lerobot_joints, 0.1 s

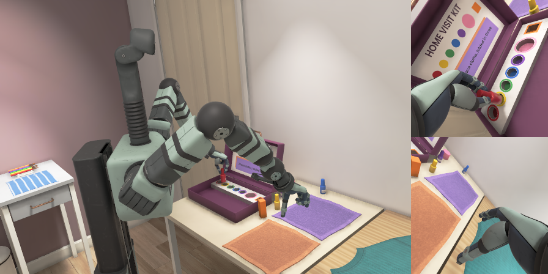R joints 137 16 30 111 16 3 -31, 521 -77 198, -1 0 -100, 86 51 -1, 81, tips 13 -11 103, 20 89 104, 5 90 105, -9 34 56. L joints 165 49 -57 119 -20 11 -55, 329 516 103, 0 -1 -100, -96 -27 0, 9, tips 13 -27 105, 21 -49 106, 5 -49 105, -9 -36 47. Torso joints 755. Base. Camera 256 -1077 798, 1 95 -30, 99 -4 -11
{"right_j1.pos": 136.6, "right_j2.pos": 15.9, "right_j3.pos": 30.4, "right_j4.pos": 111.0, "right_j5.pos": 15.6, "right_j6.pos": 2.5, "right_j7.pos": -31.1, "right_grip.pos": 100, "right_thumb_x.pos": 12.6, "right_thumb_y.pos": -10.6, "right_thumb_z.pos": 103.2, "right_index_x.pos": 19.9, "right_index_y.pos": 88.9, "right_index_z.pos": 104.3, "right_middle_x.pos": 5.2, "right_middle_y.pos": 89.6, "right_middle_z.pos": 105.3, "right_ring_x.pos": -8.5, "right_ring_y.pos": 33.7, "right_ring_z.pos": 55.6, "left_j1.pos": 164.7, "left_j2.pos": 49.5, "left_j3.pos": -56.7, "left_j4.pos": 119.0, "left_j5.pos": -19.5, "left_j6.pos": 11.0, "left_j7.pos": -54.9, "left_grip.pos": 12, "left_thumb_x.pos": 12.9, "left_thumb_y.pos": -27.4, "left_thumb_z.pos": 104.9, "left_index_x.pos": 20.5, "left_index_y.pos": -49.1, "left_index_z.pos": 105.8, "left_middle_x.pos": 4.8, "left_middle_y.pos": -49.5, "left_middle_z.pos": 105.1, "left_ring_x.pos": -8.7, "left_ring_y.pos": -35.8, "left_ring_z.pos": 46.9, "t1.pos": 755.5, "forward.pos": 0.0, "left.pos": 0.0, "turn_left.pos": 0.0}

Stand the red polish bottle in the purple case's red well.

{"right_j1.pos": 136.6, "right_j2.pos": 15.9, "right_j3.pos": 30.3, "right_j4.pos": 111.1, "right_j5.pos": 15.6, "right_j6.pos": 2.6, "right_j7.pos": -31.2, "right_grip.pos": 100, "right_thumb_x.pos": 12.5, "right_thumb_y.pos": -10.3, "right_thumb_z.pos": 103.3, "right_index_x.pos": 20.0, "right_index_y.pos": 88.9, "right_index_z.pos": 104.3, "right_middle_x.pos": 5.3, "right_middle_y.pos": 89.6, "right_middle_z.pos": 105.3, "right_ring_x.pos": -8.5, "right_ring_y.pos": 33.7, "right_ring_z.pos": 55.5, "left_j1.pos": 159.6, "left_j2.pos": 50.4, "left_j3.pos": -62.2, "left_j4.pos": 113.6, "left_j5.pos": -30.1, "left_j6.pos": 6.5, "left_j7.pos": -57.3, "left_grip.pos": 0, "left_thumb_x.pos": 15.7, "left_thumb_y.pos": -43.5, "left_thumb_z.pos": 99.8, "left_index_x.pos": 18.3, "left_index_y.pos": -39.4, "left_index_z.pos": 102.1, "left_middle_x.pos": 4.6, "left_middle_y.pos": -43.9, "left_middle_z.pos": 103.0, "left_ring_x.pos": -8.7, "left_ring_y.pos": -35.9, "left_ring_z.pos": 46.8, "t1.pos": 755.6, "forward.pos": 0.0, "left.pos": 0.0, "turn_left.pos": 0.0}
